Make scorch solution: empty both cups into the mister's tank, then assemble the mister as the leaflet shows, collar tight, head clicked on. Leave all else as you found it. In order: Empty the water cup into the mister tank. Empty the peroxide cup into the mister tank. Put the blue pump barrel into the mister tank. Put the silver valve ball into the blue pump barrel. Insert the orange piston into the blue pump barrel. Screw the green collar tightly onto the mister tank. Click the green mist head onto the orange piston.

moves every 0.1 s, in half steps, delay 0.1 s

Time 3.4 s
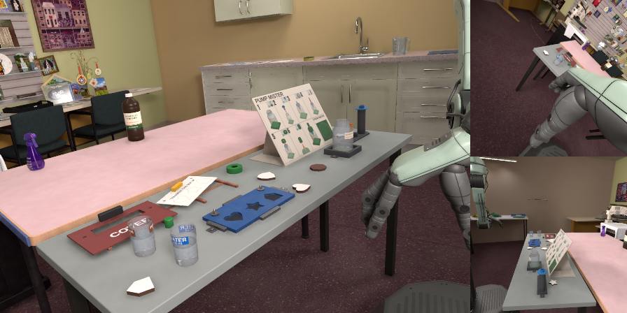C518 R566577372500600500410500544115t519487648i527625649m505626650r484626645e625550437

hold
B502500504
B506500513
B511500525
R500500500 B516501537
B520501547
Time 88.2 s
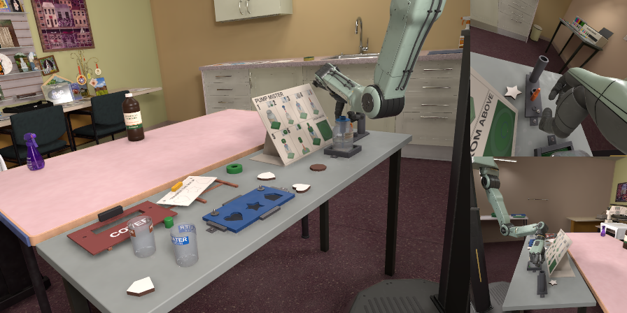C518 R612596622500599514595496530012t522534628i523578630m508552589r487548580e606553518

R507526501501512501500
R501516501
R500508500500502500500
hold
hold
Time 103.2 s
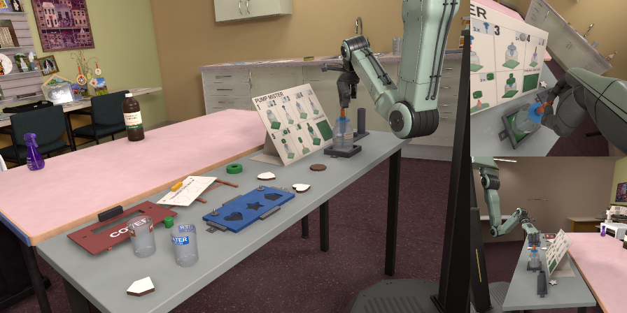C518 R599572592500600506518494598000t522542628i525567631m508554576r487552567e615561486

R500524500
R500522500
R500522500
R500522500
R500522500
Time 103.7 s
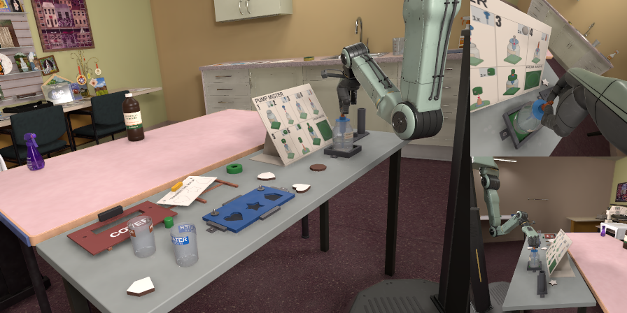C518 R599578592500600506518494598000t522542628i525567631m508554576r487552567e616561483

R500518500
R499520499t504518491i504482488
hold
hold
R500518500
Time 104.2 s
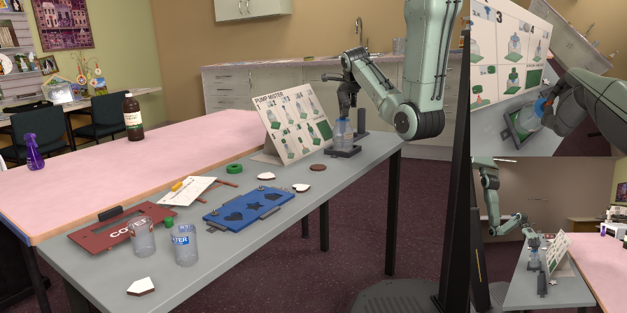C518 R599580592500600507518493598000t522542628i525567630m508554576r487552567e616561482

hold
Rt503519491i504482490
hold
hold
R499508499t501513495i502488494
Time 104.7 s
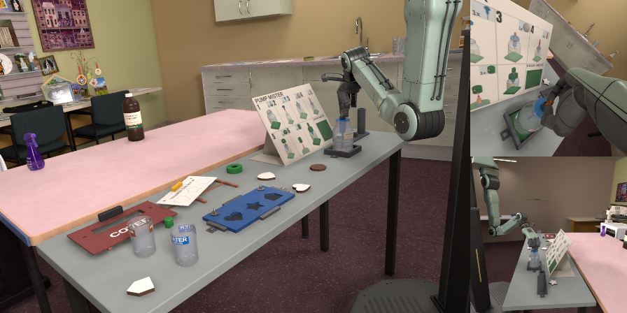C518 R599580592500600507518493598000t522542628i525567630m508554576r487552567e616561482

R499500499t500503499i500497499
R500500500t500499500i500500499
Ri500501500
R501498499t501499500
R500496500t501499500i500501500
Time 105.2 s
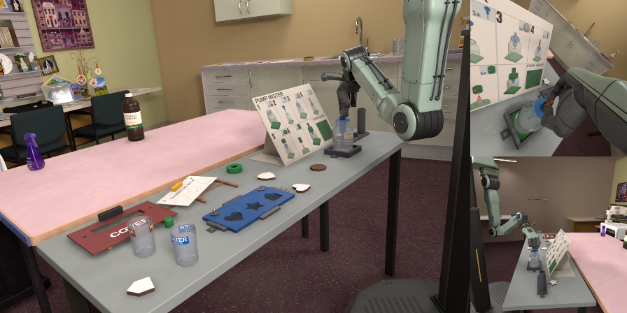C518 R599580592500600506518494598002t522540628i525568630m508554576r487552567e616561482

R500496500t501496500i500503500
Rt500492500i499510499m500499505r500498504
Ri499509500m500499507r500499506
Rt500497501m500500507r500499506
R500498500t500501501m500500507r500499507
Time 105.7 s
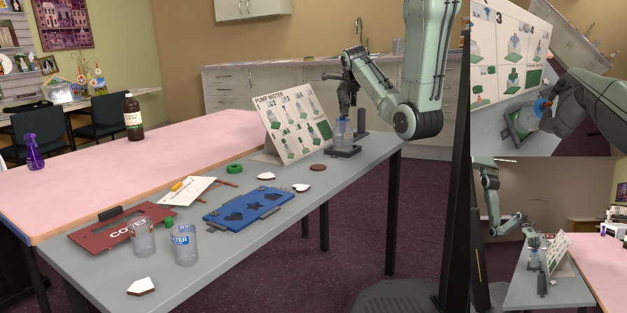C518 R599579592500600506518494598013t522533628i524577630m508553580r487550571e616561483

R499490501m500499506r500499506
R499482501m500499505r500499505
R500478500t500501500
R501476499t500498500i499502500
R500476500t500494500i499506500
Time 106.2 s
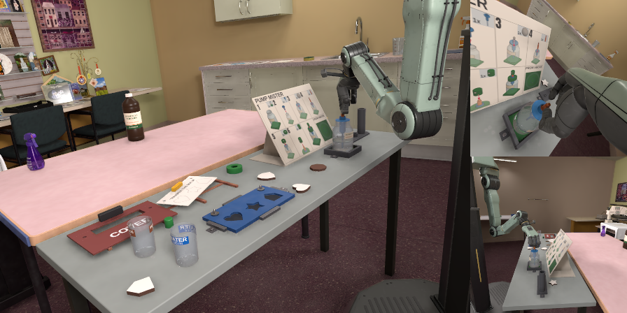C518 R599576592500600506518494598012t522534629i524578630m508552589r487549579e615561484

R500480500t500491500i499509500
R500488500t499490502i498510502
Rt498490507i498510507
Rt497489513i498507511
Rt498489515i498510516
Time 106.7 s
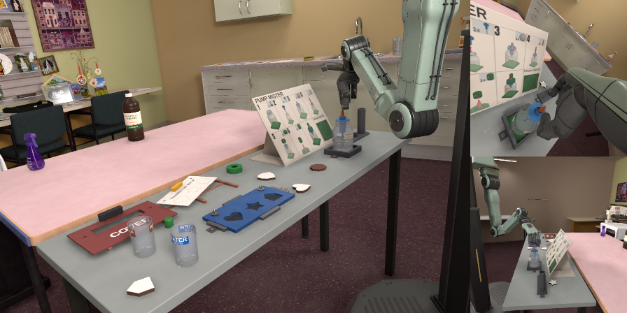C518 R599571592500600506518494598030t521522632i521591633m508552589r487549580e615561486

Rt500491512i499510512
Rt502490507
Rt502490502i500510501
Rt500490500i500511500
Rt501492500i501510500
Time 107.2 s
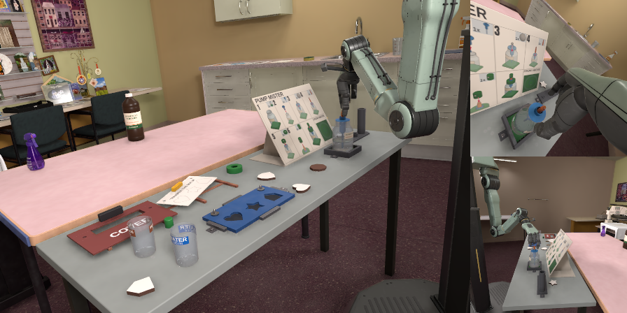C518 R599571592500600506518494598052t521507649i519604650m508552589r487549580e615561487

Rt499493500i503507500m499501509
Rt499493500i506507500m498512535
Rt498491499i508506500m499543554
Rt499492499i508505500m500561546
Ri505504499m502553522
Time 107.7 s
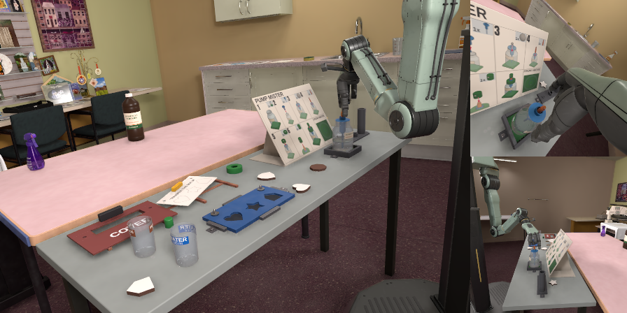C518 R599571592500600506518494598082t520492648i525621650m506565627r487549580e615561487

Rm502534505
Rm501516501
Rm500508500
R491502498500498500500t500502501i500494501m500494500
R473506491500494500500t500506501i500490501m500489500
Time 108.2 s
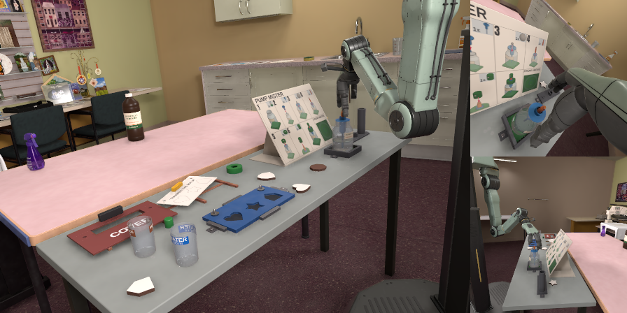C518 R599571592500600506518494598115t519487648i530625649m508625650r487549580e615561487

R452510481500490500500t500509501i500488501m500488500
R431512472500486500500t500511501i501489500m500490500
R416512465497482500500t500509500i501490500m500490500
R406510458497480500500t500506499i500490500m500490500
R404506451497478500500t500504499i500495500m500495500
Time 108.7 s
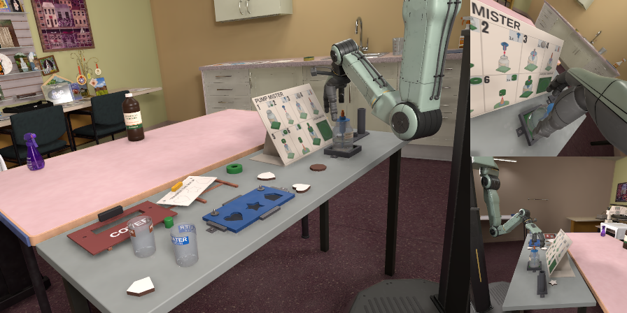C518 R586574587500600506509494599092t519499651i531610650m508610650r487549580e615561484

R405502447499478501500t500507500i500496500m500496500
R406496442499478501500t500509500
R409490439497478500500t500504500i500496500m500496499r500500499
R409488439496478502500t500498500i500499500m500499500r500499500
R409488439496478502500t500500499
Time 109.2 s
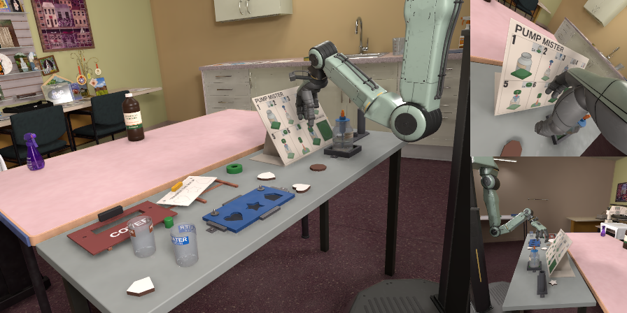C518 R560574573500600505489495599073t519509649i531601650m508601650r487549580e614561482

R408490441497478500500t500502500i500499500m500499500
R404498448499478501500t501513500i499494500m500494499r500501498
R403508458496478502500t500502500i500501500m500501500r500501500
R402522471496476502500m500502500
R404536486497478500500r500500501
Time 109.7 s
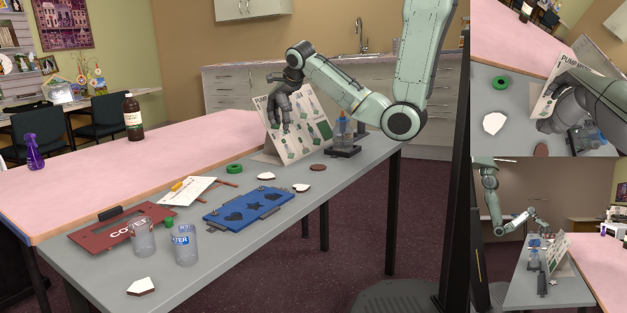C518 R532573557500600503467497594062t520516649i530597650m508597649r487549579e607560486

R407548502499478501500i500501500m500501500
R410554513499478501500
R412560523499478501500
R417562530497478503500
R425558529497480503500
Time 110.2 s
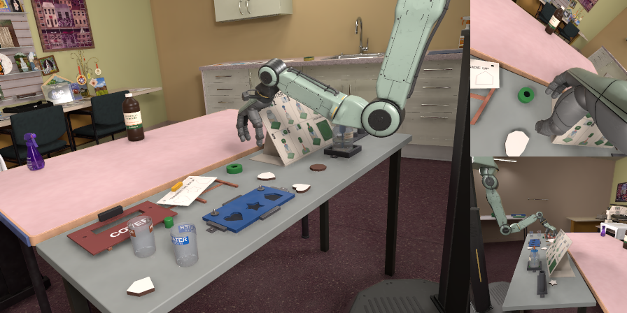C518 R507586557501600501448499586070t519511649i531601650m508601650r487549579e596558492

R438548527500484503500
R454536521500490503500
R471526514500494503500
R486516506
R497508503
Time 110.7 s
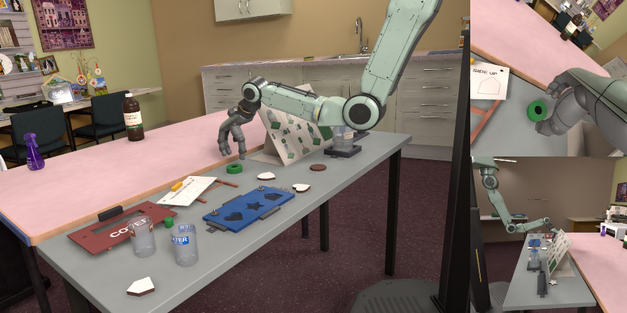C518 R491598563500600500437501578070t519511649i531601650m508601650r487549579e586555498

hold
hold
R500500500
hold
R500504500
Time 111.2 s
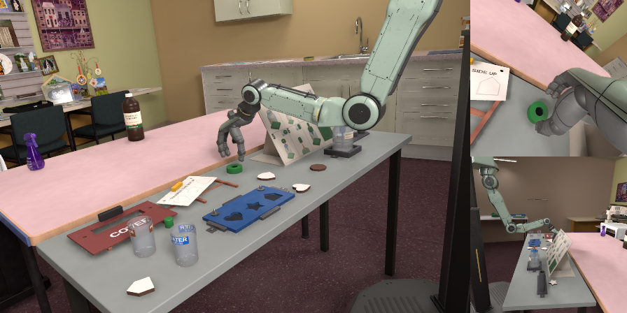C518 R491600563500600500437500578070t519511649i531601650m508601650r487549579e586555498

R500514500
R500524500
R500534500
R500538500
R501534499
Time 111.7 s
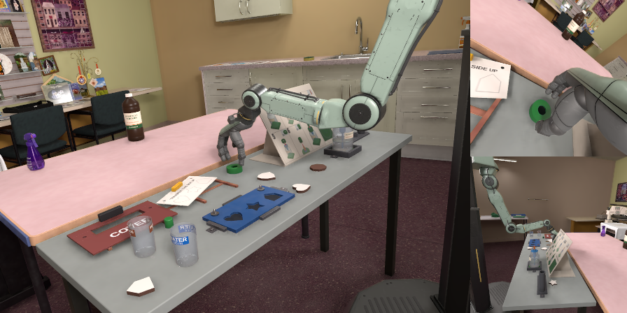C518 R491605563500600500437500578070t519511649i531601650m508601650r487549579e587555498

R501526499
R500518500
R500510500
hold
hold
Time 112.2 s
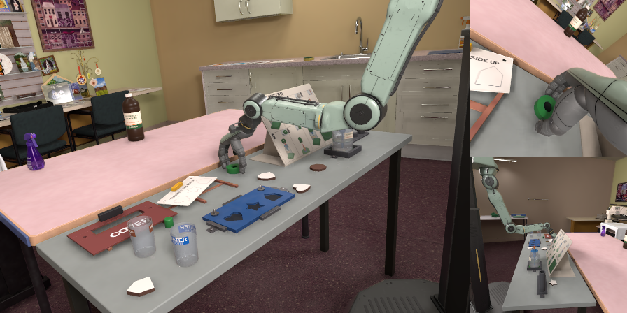C518 R491611563500600500437500578070t519511649i531601650m508601650r487549579e587555498

R500500500t500503500i500497500m500497500
Rt500506500i500495500m500495500
Ri500495500m500495500
Rt500505500i500495500m500495500
Rt500504500i500495500m500495500
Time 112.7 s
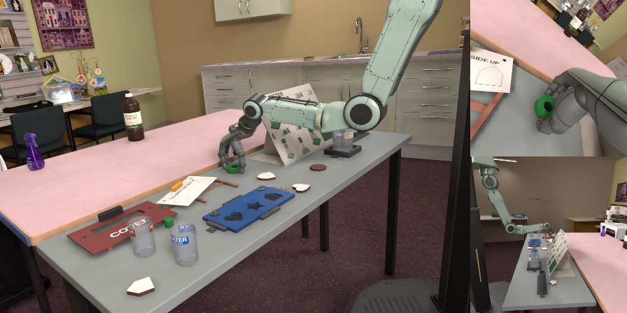C518 R491611563500600500437500578062t520516649i531596650m508596650r487549579e587555498

Rt500504500i500495500m500495500
Rt500504500i500495500m500495500
Rt500499500i500499500m500501500
Rt500508499i500497499m500497499r500500499
Rt501518498i499493499m500493498r500500496
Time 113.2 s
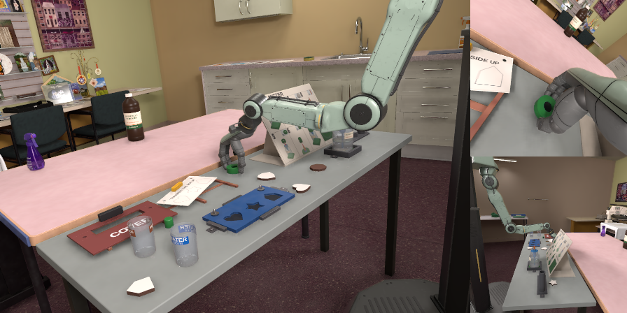C518 R491611563500600500437500578054t520518649i531591650m508591650r487549579e587555498

Rt502527495i499488498m500488497
Rr500500496
Rt502526495i499486498m500486497r500500497
Rr500500497
Rr500501497
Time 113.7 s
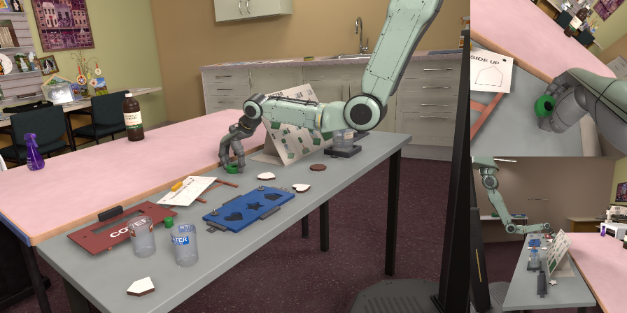C518 R491611563500600500437500578051t520521649i531590650m508591650r487549574e587555498

Rr500501497
hold
R500498500r500501497
R500492500e500492500
R500480500e500480500
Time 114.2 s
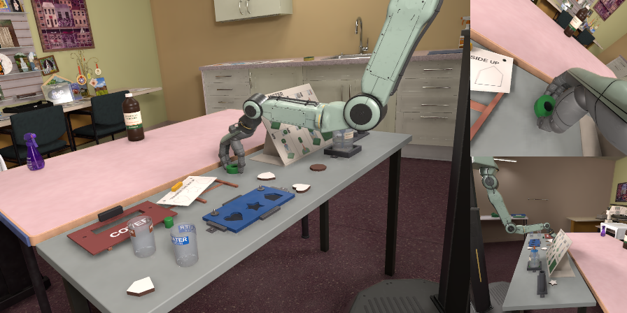C518 R491611563500600500437500578051t520520649i531590650m508591650r487550570e587555498

R500468500r500501498e499468501
R500460500e499462501
R500452500e499460501
R500452500e500460500
R500456500e499460501
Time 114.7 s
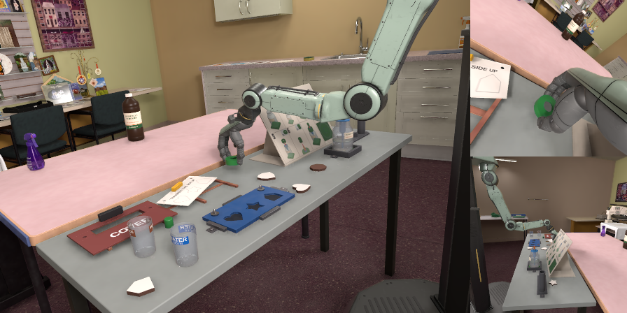C518 R491602563499600500437500578051t520520649i531590650m508591650r487551567e587547498

R500462500e500460500
R500462500e500460500
R500460500e500460500
R500460500e500460500
R500460500e500460500
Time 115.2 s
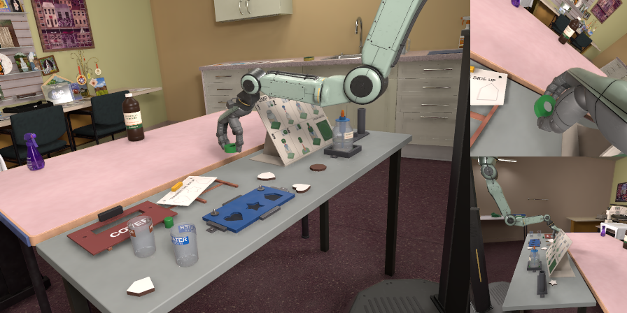C518 R491590563499600500437500578051t520520649i531590650m508591650r487552567e587536498

R500460500e500460500
R500462500e500460500
R500462500e500460500
R500458500e500460500
R500458500e500460500
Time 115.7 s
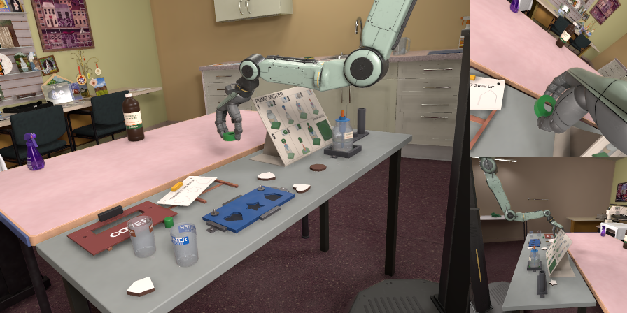C518 R491580563499600500437500578051t520520649i531590650m508591650r487552567e587525498

R501462499e500460500
R501462499e500460500
R500460500e499458501
R500462500e499458501
R500470500e499458501
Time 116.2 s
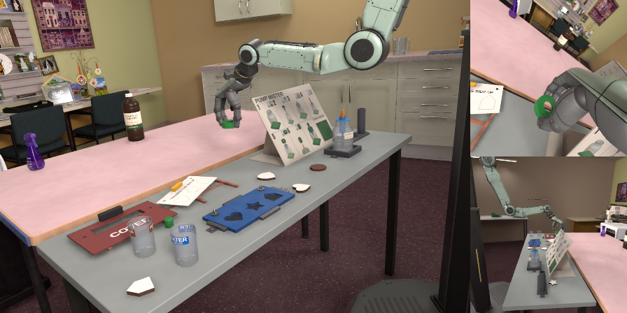C518 R491569563500600500437500578051t520520649i531590650m508591650r487552567e587513498

R500484500t503526494i498487497e500474500
hold
hold
hold
hold
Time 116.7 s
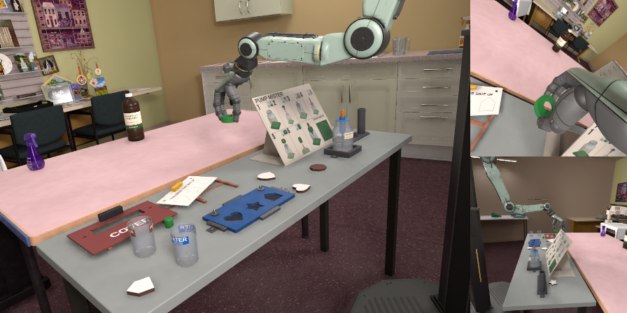C518 R491564563500600500437500578051t520520648i531590650m508590650r487552567e587508498

R523492502501492499500
R547488505501486499500
R571484508500480500500
R588480510499476501500
R600480512499472499500
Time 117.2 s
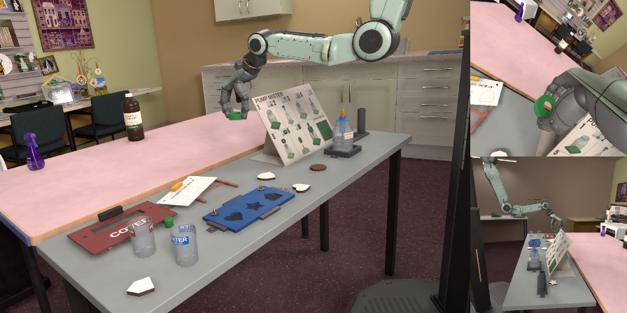C518 R500562564500600501430500571051t520520648i531590650m508590650r487552567e595510495

R606482515499470499500
R607484519500470500500
R607486522500470500500
R607488524499468499500
R607490524500468497500
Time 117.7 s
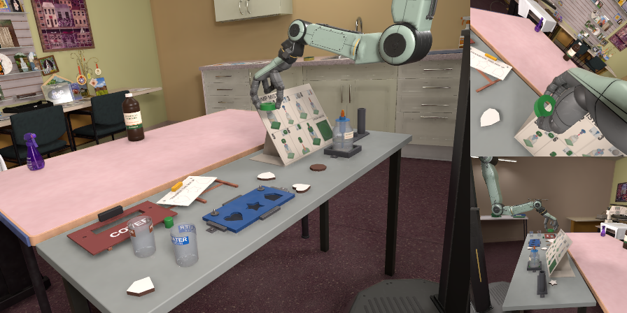C518 R529557568499600501413499549051t520520648i531590650m508590650r487552567e609513489

R608490527500470497500
R608494530497470497500
R607496534497470497500
R605500536500470497500
R604504537500470497500
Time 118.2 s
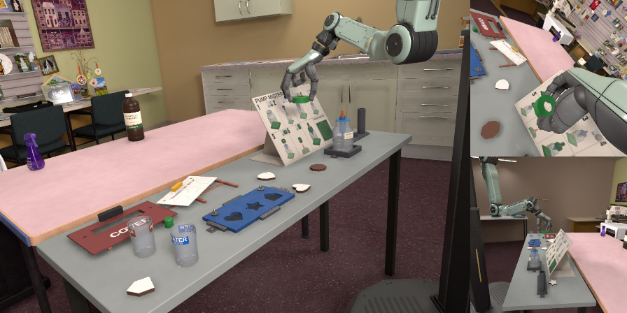C518 R558554576499600500402499522051t520520648i531590650m508590650r487552567e613513493

R604506540498470496500
R603514542497468497500
R598522543499470499500
R584528541500474497500
R568534535498476496500
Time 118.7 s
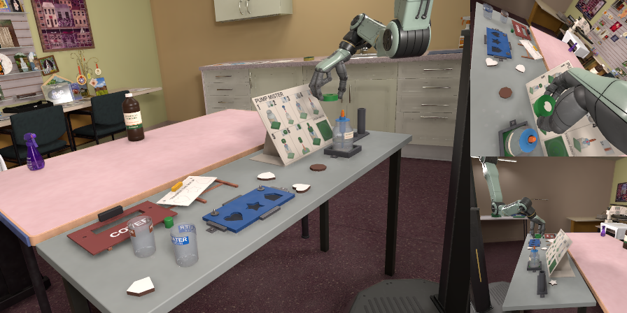C518 R586558586498600501400498493051t520520648i531590650m508590650r487552567e617510508

R546534523498482496500
R525528514500490497500
R510520507t501526495
R503510500
R499504499
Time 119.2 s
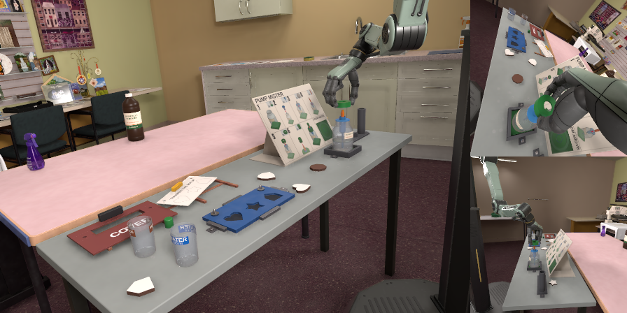C518 R598566592500600500402500479051t520520648i531590650m508590650r487552567e620506518

hold
R500500500
hold
R500500500
R501510499
